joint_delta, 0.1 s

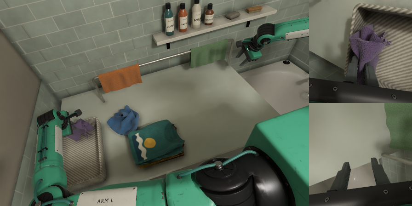R joints 106 47 -120 99 -100 51 -31, 689 -257 184, 42 10 -90, 91 -5 42, 43. L joints 54 75 -59 68 89 -54 79, 641 707 128, 49 0 -87, -87 0 -49, 12. Torso joints 698. Base. Camera 4 368 820, 66 -10 -74, -29 -95 -13

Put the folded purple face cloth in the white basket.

L454525501530526578497495 B500500500
